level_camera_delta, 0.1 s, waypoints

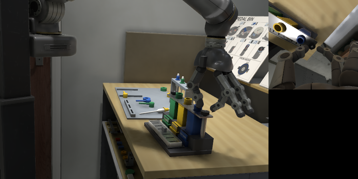R 244 244 858, 0 100 0, 71 0 -70, 25, tips 0 -27 175, 30 119 161, 0 21 176, -30 120 161. Base. Camera 1234, 2 24 97, 100 -6 0

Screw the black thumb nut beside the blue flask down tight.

R499502503500438500507t500497501i500505495m500506502r500505495 B500500500
